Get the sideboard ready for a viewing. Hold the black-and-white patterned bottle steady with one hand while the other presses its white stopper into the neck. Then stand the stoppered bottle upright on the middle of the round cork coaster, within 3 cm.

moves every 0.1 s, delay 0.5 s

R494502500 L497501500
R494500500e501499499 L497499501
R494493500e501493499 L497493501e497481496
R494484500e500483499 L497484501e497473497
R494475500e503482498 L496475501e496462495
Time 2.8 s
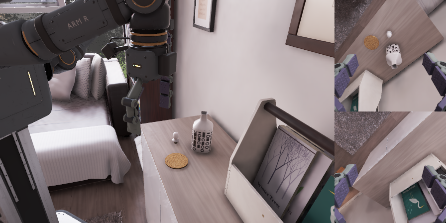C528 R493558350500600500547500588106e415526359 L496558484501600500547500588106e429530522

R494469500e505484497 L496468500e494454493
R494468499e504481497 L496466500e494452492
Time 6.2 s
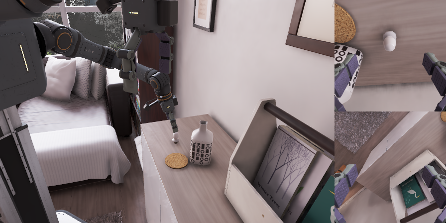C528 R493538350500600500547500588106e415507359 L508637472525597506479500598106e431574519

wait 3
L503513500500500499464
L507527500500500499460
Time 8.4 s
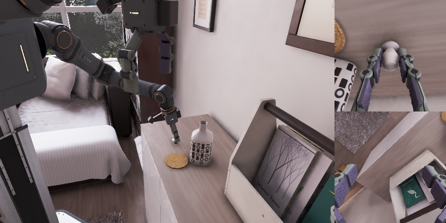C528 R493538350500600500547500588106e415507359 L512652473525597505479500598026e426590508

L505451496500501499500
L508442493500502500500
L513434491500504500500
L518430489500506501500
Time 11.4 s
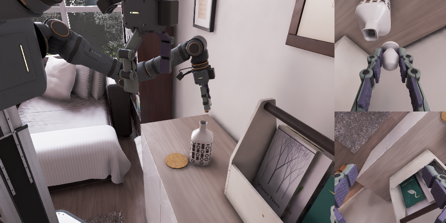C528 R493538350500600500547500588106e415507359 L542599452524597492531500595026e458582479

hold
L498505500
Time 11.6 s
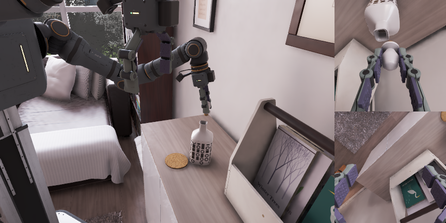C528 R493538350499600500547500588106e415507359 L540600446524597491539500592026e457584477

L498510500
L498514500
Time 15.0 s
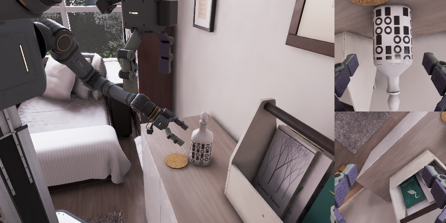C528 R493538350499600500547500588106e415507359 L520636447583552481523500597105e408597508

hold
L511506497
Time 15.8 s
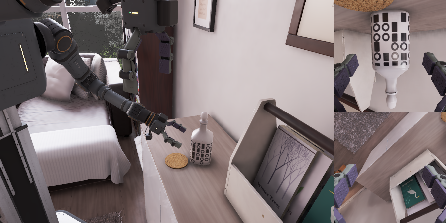C528 R493538350500600500547500588106e415507359 L519639448587546479523500597105e405598506

L520500495
L511499497
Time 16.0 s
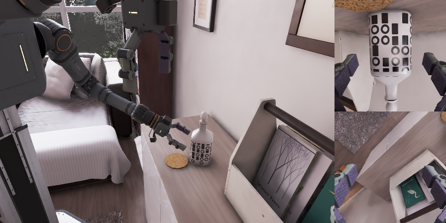C528 R493538350500600500547500588106e415507359 L525641447587546479523500597105e408602501

L505500498
hold
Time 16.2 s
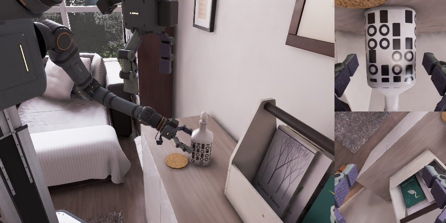C528 R493538350500600500547500588106e415507359 L534643444587546479523500597105e414605493

L499500499500500500468
hold
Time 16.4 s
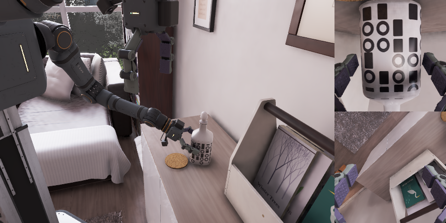C528 R493538350500600500547500588106e415507359 L537643443587546479523500597105e416606491

hold
hold
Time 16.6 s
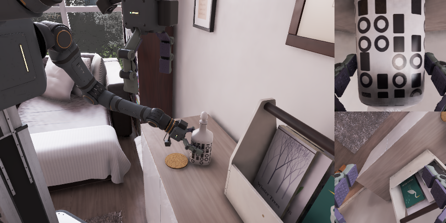C528 R493538350500600500547500588106e415507359 L540643443587546479523500597105e418606489

hold
hold
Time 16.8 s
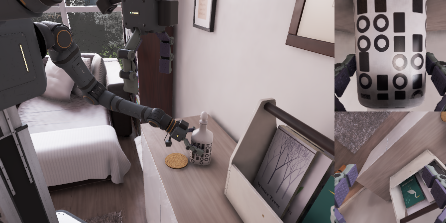C528 R493538350500600500547500588106e415507359 L541643443587546479523500597105e418606489

hold
hold
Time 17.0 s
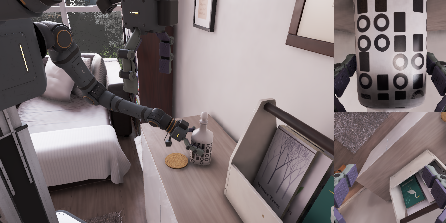C528 R493538350500600500547500588106e415507359 L540643443586546479523500597105e418606489

hold
L499501500
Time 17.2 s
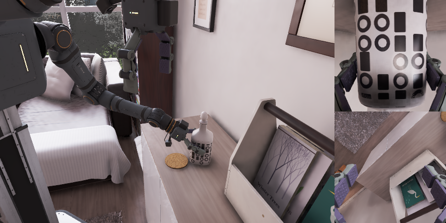C528 R493538350500600500547500588106e415507359 L540643443586546479523500597087e418606489

L500501501
hold
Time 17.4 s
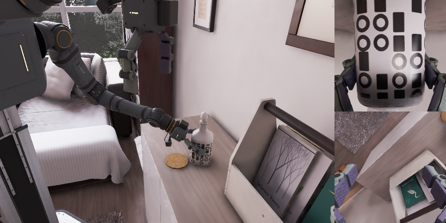C528 R493538350500600500547500588106e415507359 L540643443586546479523500597087e418606489

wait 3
R496503500500499499500
R501506497501496497500 L499501500
R511513492502490493500e507518491
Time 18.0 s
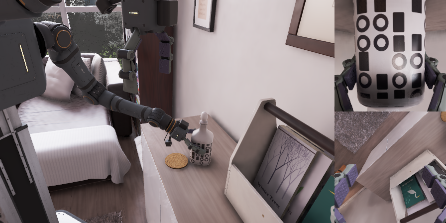C528 R493538350500600500547500588106e415507359 L540643443586546479523500597087e418606489

R522522486503484489500e511532485
R531530479503477484500e514545480
R536537473501473480500e514555478
R535541468499472478500
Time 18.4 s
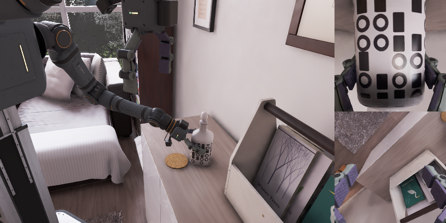C528 R493538350500600500547500588106e415507359 L540643443586546479523500597087e418606489

R531541466496473477500
R524538466493476478500
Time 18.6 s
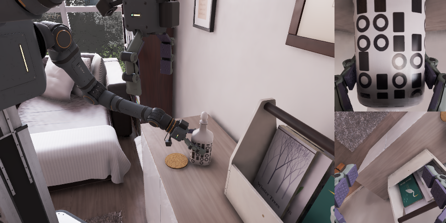C528 R496540349504600501541497591106e417512357 L540643443586546479523500597087e418606489

R517532470492480481500
R509525477493486486500
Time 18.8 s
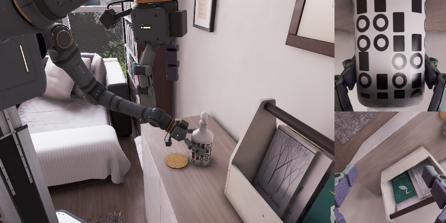C528 R500543346510599504532494595106e418516355 L540643443586546479523500597087e418606489

R504515486495491492500
hold
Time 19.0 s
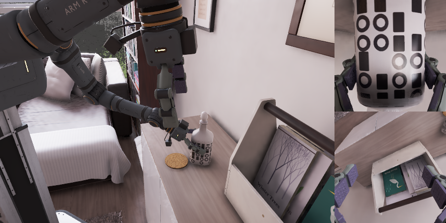C528 R507550341520598506515490598106e420527351 L540643443586546479523500597087e418606489

R499503498499499498500
hold
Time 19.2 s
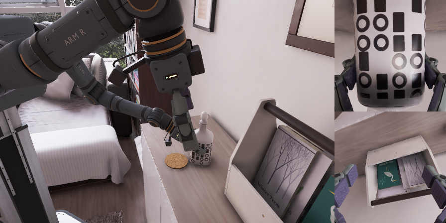C528 R512556336531595508499492600106e421537348 L540643443586546479523500597087e418606489

hold
hold
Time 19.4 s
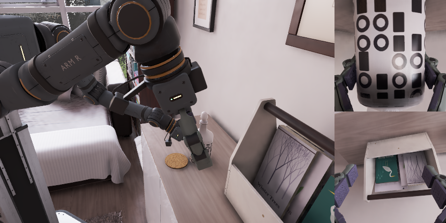C528 R515562330541591507487498599106e420547346 L540643443586546479523500597087e418606489

hold
R497500500
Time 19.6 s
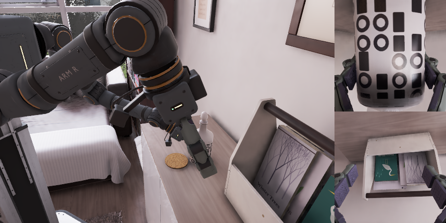C528 R515562330542591507485500599106e420548346 L540643443586546479523500597087e418606489

R498504502500498498494 L499496496
R500510506501495494500 L497485488500501499500
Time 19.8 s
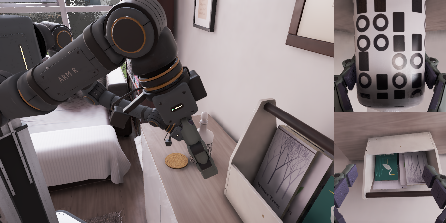C528 R515563329542590506485500599106e420549346 L540643443586546479523500597087e418606489

R501520511502491489489 L494477472500503499500
R501527516504487484500 L491475453500505499500
R500534521506484481493 L488482437500506500500
R500539525507482479500 L486489427500507500500
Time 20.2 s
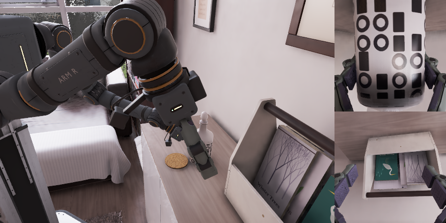C528 R515563329543590506485500599106e420549346 L540643443586546479523500597087e418606489

R500544529509482477493 L485493421499508500500
R499546533511482476500 L485497420499509500500
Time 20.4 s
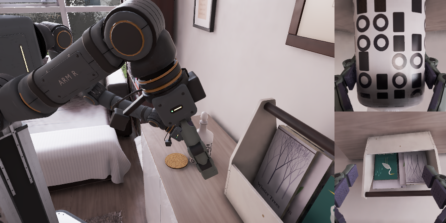C528 R516564330544589507483500599104e420551346 L540642442586546479523500597087e418607489

R498546535512482476493 L485499421499509500500
R497544535513483477500 L485500423499509500500
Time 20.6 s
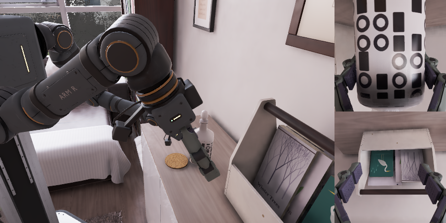C528 R517568333551585512477500597095e418559348 L539638436586546477526500597087e417608486

R496542533514484479493 L485501427500509500500
R496538531514486481500 L487503434500508500500
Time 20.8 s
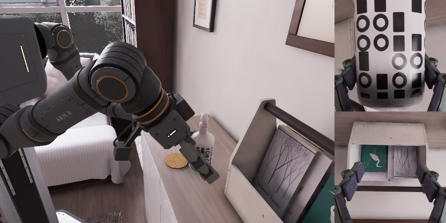C528 R517574337558579520467500594089e415569349 L537636424585546475529499596087e416611477

R496534528513487483497 L489507444499507500500
R497529525512489485500 L490513455499505500500
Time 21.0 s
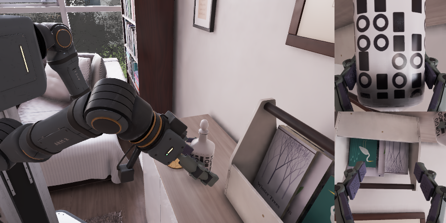C528 R517583343567566534455500589082e408583352 L534635408583546470534500594087e414613460

R496525522511491487500 L493517467499504500500
R496521519510493489500 L495519480
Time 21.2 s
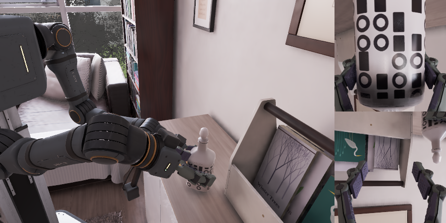C528 R517589348570557542448500586077e406586353 L533635398582546467538500593087e413613455

R496516515508495492500 L497517490
R497509509 L498511497
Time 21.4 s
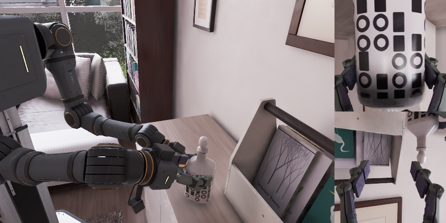C528 R517596354572543555440500580071e401592354 L530636384580546462543499590087e413612444

R498503505502498498500
hold
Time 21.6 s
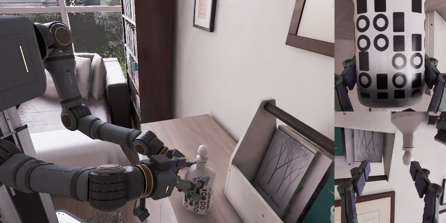C528 R516600357572535560436500577070e400593354 L529637378579546460545500589087e413611441

hold
R499501500 L499502501500500500500
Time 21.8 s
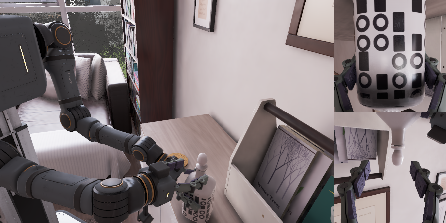C528 R516605361571525566432500573070e399594354 L528641373579546459547500589087e413610438

R500501501500500500488
R508503508
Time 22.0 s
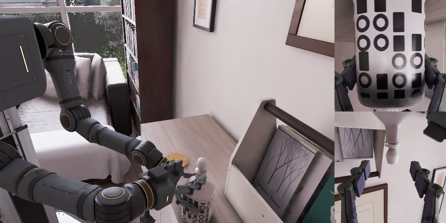C528 R516606363570521568431500572070e399594354 L528643372579546458547500588087e413610438

R517506517500500500482
R523507523
